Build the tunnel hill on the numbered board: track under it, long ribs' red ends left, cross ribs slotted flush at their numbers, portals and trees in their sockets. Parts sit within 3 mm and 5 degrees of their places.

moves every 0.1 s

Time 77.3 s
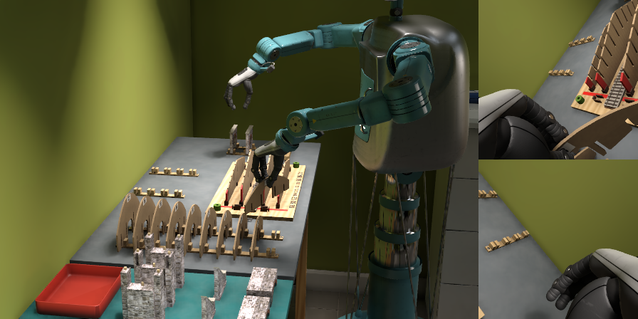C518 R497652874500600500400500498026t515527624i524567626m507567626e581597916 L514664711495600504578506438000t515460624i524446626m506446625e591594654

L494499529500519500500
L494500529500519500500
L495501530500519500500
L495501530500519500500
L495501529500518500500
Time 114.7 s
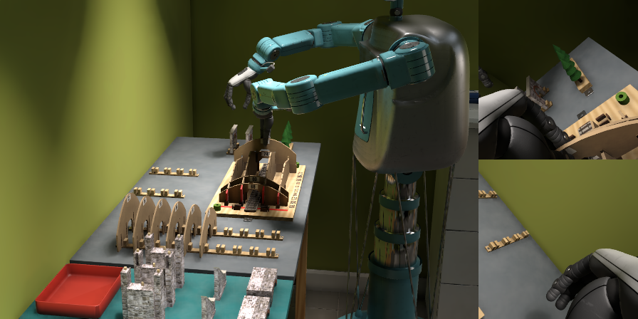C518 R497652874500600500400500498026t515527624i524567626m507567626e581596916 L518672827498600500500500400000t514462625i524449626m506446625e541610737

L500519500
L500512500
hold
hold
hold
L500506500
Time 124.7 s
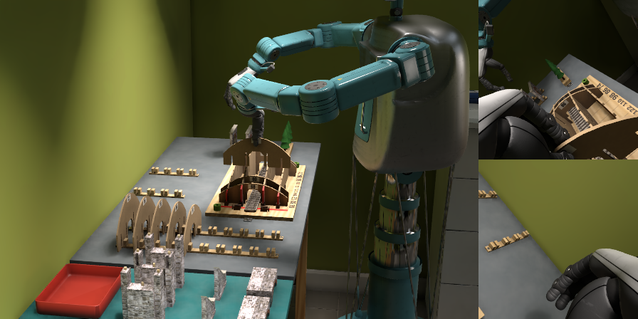C518 R497652874500600500400500498026t515527624i524567626m507567626e581596916 L509655777501600507483507402000t515462624i524449626m507447625e545605695

L501500500502495501500
L501500500502494501500
L501501500501495501500
hold
L500502500
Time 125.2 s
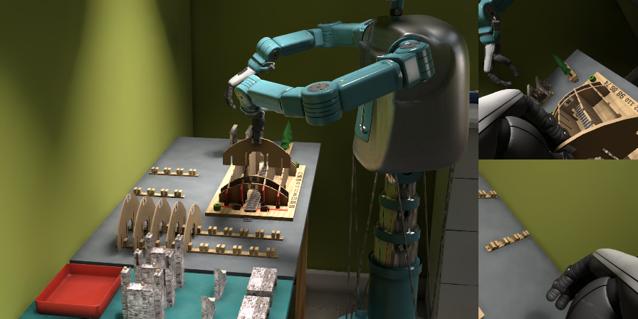C518 R497652874500600500400500498026t515527624i524567626m507567626e581596916 L509656777498600509490509401000t515462624i524449626m506447625e547605692

hold
Lt503489497
hold
hold
L500507500500499501500
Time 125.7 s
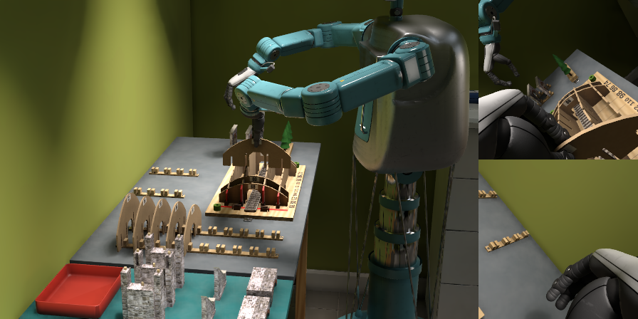C518 R497652874500600500400500498026t515527624i524567626m507567626e581596916 L509656777498600509490509401000t515462624i524449626m507447625e547606692

L500515501
L500521500
L499522500
L500524500
L500524500
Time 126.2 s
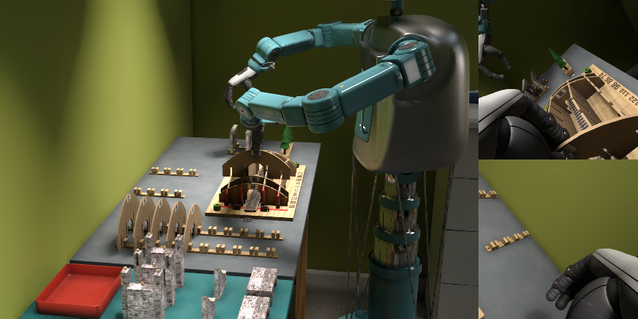C518 R497652874500600500400500498026t515527624i524567626m507567626e581596916 L509666777498600509491509401000t515462624i524449626m507447625e548611694

L500522500e501508504
L500519500e501506504
L500512500
hold
hold
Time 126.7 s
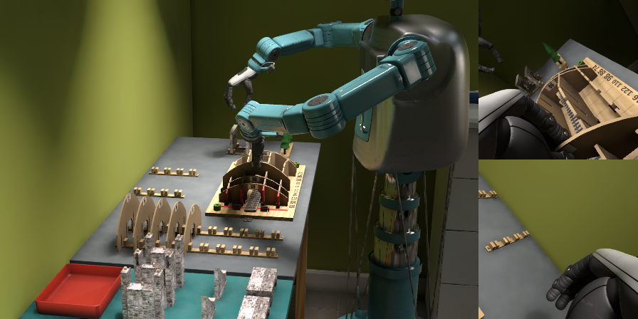C518 R497652874500600500400500498026t515527624i524567626m507567626e581596916 L509674777498600509491509401000t515462624i524449626m507447625e549614695

hold
L500506500
L500512500
L500515500
L500513500
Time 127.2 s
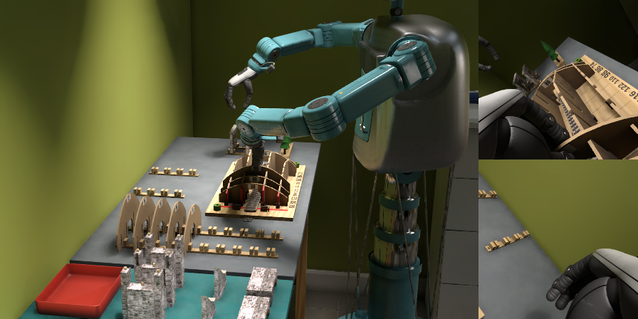C518 R497652874500600500400500498026t515527624i524567626m507567626e581596916 L509678777498600509491509401000t515462624i524449626m507447625e549616696

L500508500
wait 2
Lt501495498i499503499m500502499
L500500500t500501500i500501500m500501500
L500499499i500499500m500499500
L500498499t500501500i500498500m500498500
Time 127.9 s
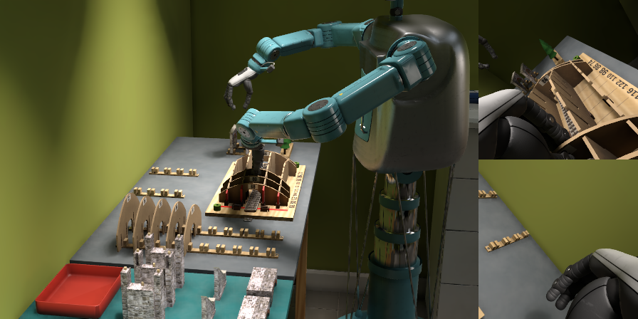C518 R497652874500600500400500498026t515527624i524567626m507567626e581596916 L509680777497600509491509401002t515464625i525448626m507446626e550617696

L500492500t500502500i500495501m500497500
L499484500t500503500i500496500m500497500
L499476500t500506500i500491500m500493500
L499473498500499500500t500503500i499494499
L494477488500494500500e500484487
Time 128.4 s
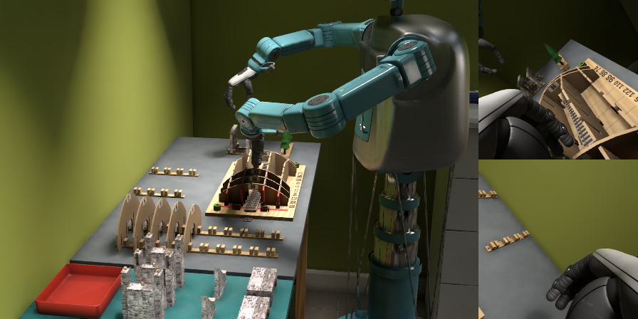C518 R497652874500600500400500498026t515527624i524567626m507567626e581596916 L509671777497600509492509401014t515469625i524440626m507440626e549613694

L487484477500488499500
L482493469500483499500
L480499465500481499500
L480503464500481499500
L480503464500481500500
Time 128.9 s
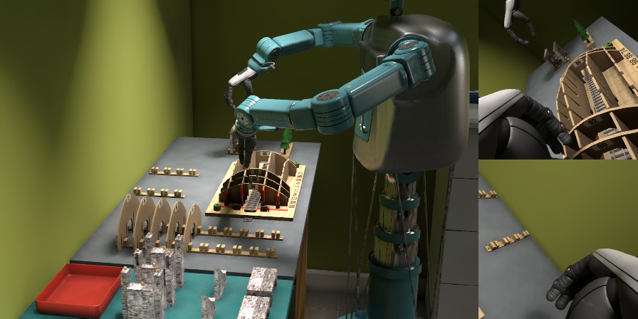C518 R497652874500600500400500498026t515527624i524567626m507567626e581596916 L499667761496600508521509403015t515469625i524438626m507438626e553609684

L480503464500481500500
L480503464500481500500
L480503464500480499500e508494488
L480503465500480499500e507493489
L480503464500481500500e507495491
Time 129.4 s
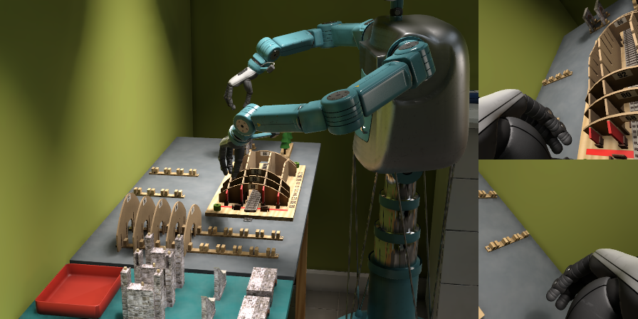C518 R497652874500600500400500498026t515527624i524567626m507567626e581596916 L488669742495600506554508416015t515469625i524438626m507438626e558607677

L480503464500481500500e506497493
L480503464500481500500e505497494
L480503465500481500500
L479503464500480500500
L480503464500480499500
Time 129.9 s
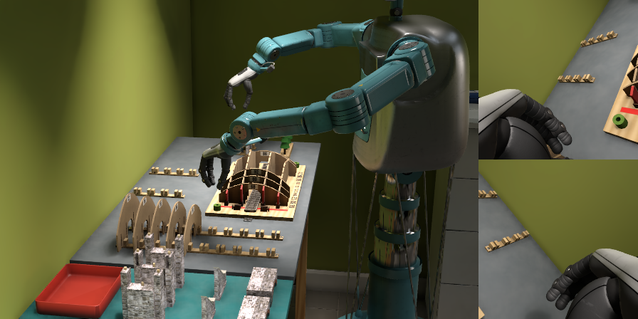C518 R497652874500600500400500498026t515527624i524567626m507567626e581596916 L477670723493600505580508441015t515469625i524438626m507438626e561606674

L480503465499481499500
L480502465499481500500
L480503465500481500500
L480503466500481500500
L484503472499484500500
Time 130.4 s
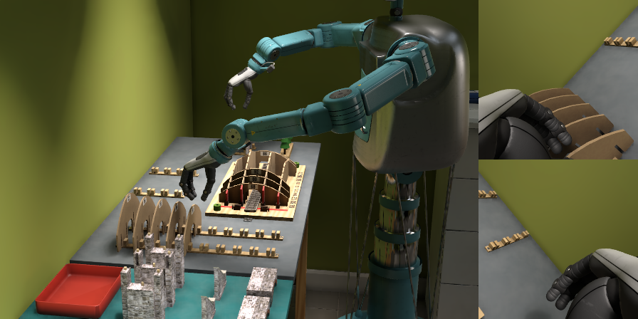C518 R497652874500600500400500498026t515527624i524567626m507567626e581596916 L467672704494600503596507472015t515469625i524438626m507438626e559606676

L488501479499489500500
L493500488500494500500
hold
hold
hold
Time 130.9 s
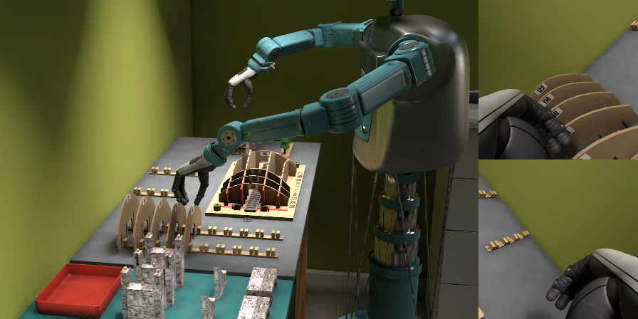C518 R497652874500600500400500498026t515527624i524567626m507567626e581596916 L463672698494600502598507483015t515469625i524438626m507438626e557606678

L500508500
L500516500499500501500e498504504
L500519501
L500516501t500496500i500503500m500504500
L501511500t500494500i500506500m500506500
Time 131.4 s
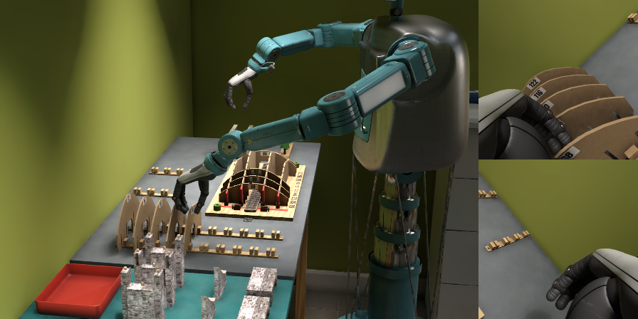C518 R497652874500600500400500498026t515527624i524567626m507567626e581596916 L463679699493600501598507483014t515468625i524439626m507438626e557609680

L500505500
Lt500495500i500506500m500506500
L500500500t500495500i500506500m500506500
Lt500495500i500506500m500506500
Lt500497499i500502499m499502499
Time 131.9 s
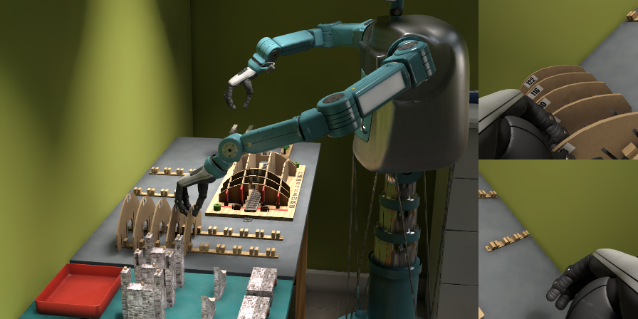C518 R497652874500600500400500498026t515527624i524567626m507567626e581596916 L463680699493600501598507483001t515463625i524446626m507446627e556609680

Lt501493497i499503498m499502498
Lt501488495i498504497m499504496
L500497500t502487495
L500491500t501485495i499505497m500505498
L500484500t501487496
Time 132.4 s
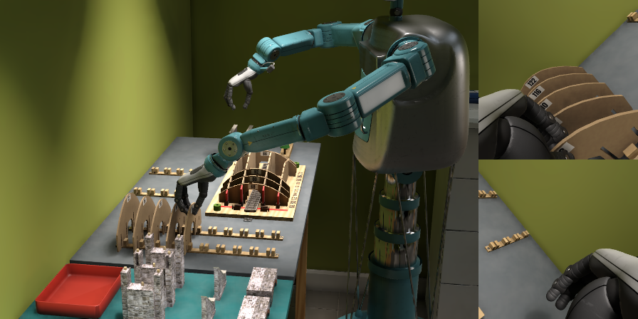C518 R497652874500600500400500498026t515527624i524567626m507567626e581596916 L463679698493600501598507483000t515461624i524446626m506446625e557609679

L500479500i499507498
L503475508500503500500
L510473523500509499500
L516475537500514500500
L520481545500517500500e504490493
